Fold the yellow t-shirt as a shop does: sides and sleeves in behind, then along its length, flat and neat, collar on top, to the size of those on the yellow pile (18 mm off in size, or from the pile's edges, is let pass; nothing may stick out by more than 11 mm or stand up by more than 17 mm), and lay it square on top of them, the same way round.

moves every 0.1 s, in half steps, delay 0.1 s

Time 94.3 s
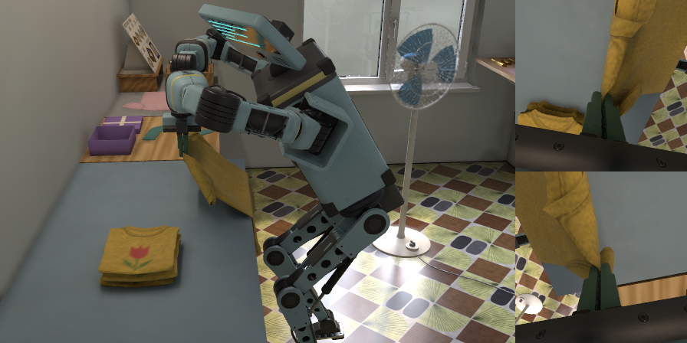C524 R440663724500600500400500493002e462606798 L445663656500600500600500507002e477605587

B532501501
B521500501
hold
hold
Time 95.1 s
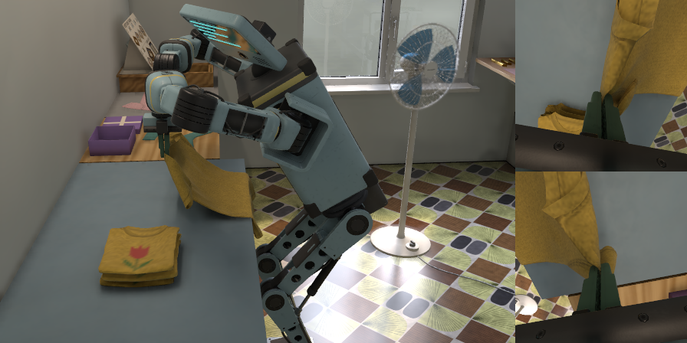C524 R425663722500600500400500493002e447606797 L431663655500600500600500508002e462605585

hold
hold
hold
hold
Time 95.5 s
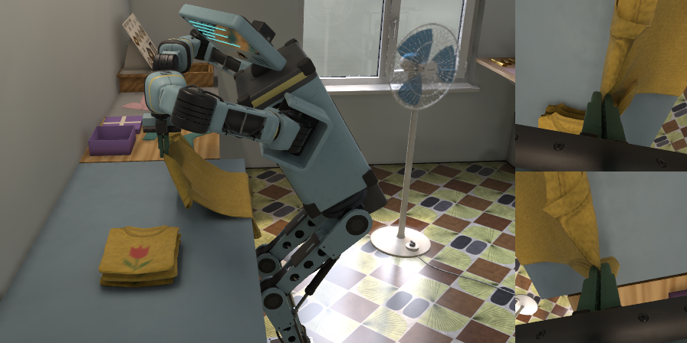C524 R425663722500600500400500493002e447606797 L430663655500600500600500508002e462605585

hold
hold
hold
hold
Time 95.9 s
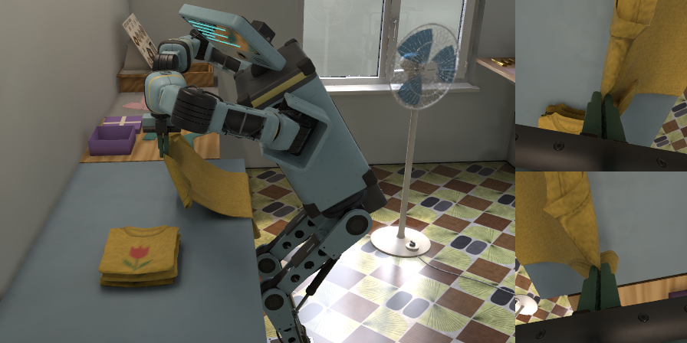C524 R425663722500600500400500493002e447606797 L430663655500600500600500508002e462605585

hold
hold
hold
hold
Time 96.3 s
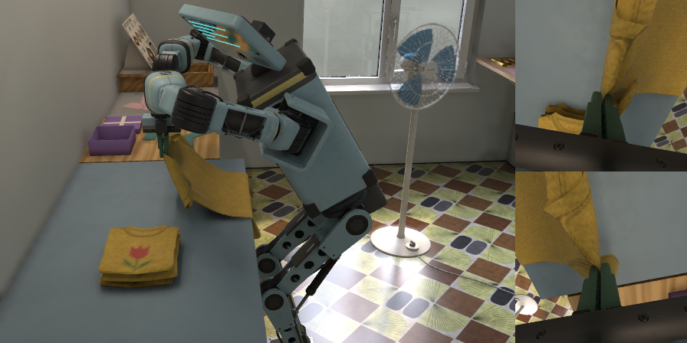C524 R425663722500600500400500493002e447606797 L430663655500600500600500508002e462605585

hold
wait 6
R498502500 L498502500
R494506500500500498500 L494506500500500498500
R488512500500500496500 L488512500500500496500
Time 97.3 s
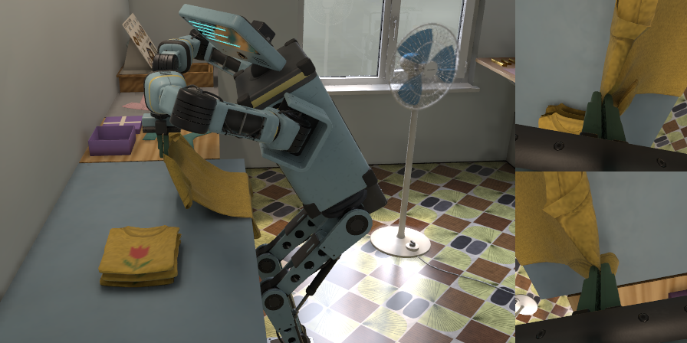C524 R425663722500600500400500493002e447606797 L430663655500600500600500508002e462605585

R484516500500500496500 L482516498500502496500
R480520498500500496500 L478520499500502496500
R478522499502500494500 L476522501500500494500
R476524499502500494500 L476524501502500494500
